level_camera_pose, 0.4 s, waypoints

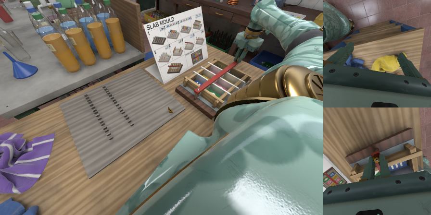R 419 380 602, 1 100 -1, 50 -1 -86, 13. L -474 297 -424, -1 100 1, -98 -1 -22, 110. Base. Head -48 54. Camera 1310, 0 81 59, 100 0 0
R605595400501600499550499414013 L381574144499600501402499478110 B500500500 E500500

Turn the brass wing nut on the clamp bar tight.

R605595400502600499546499411030 L381575144
